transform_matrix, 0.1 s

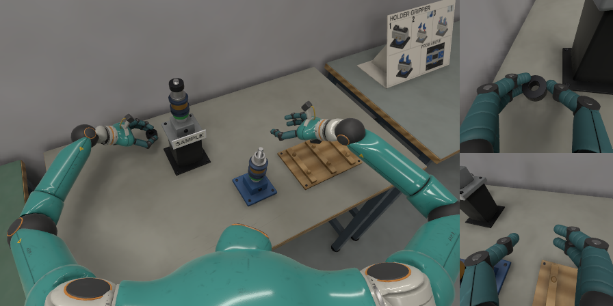R 569 -184 154, 64 54 -55, 64 -76 0, 54, tips 0 -36 145, 12 35 147, -12 35 147. L 646 256 54, 53 -65 -54, -83 -52 -19, 28, tips 0 23 145, 12 -17 145, -12 -27 147. Base. Camera -65 40 824, 62 -6 -78, -6 -100 3
right matrix: 0.422 0.644 0.638 0.569 0.355 -0.765 0.538 -0.184 0.834 -0.001 -0.551 0.154; gripper: 0.054; thumb: 0.000 -0.036 0.145; index: 0.012 0.035 0.147; middle: -0.012 0.035 0.147
left matrix: 0.163 -0.831 0.532 0.646 -0.552 -0.523 -0.649 0.256 0.818 -0.188 -0.544 0.054; gripper: 0.028; thumb: 0.000 0.023 0.145; index: 0.012 -0.017 0.145; middle: -0.012 -0.027 0.147
base: 0.000 0.000 0.000

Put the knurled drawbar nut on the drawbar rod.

right matrix: 0.423 0.644 0.638 0.569 0.355 -0.765 0.537 -0.184 0.834 -0.001 -0.552 0.154; thumb: 0.000 -0.037 0.146; middle: -0.012 0.034 0.147
left matrix: 0.161 -0.834 0.528 0.611 -0.550 -0.520 -0.653 0.287 0.819 -0.185 -0.543 0.075; gripper: 0.013; thumb: 0.000 0.015 0.142; index: 0.012 -0.016 0.145; middle: -0.012 -0.015 0.144
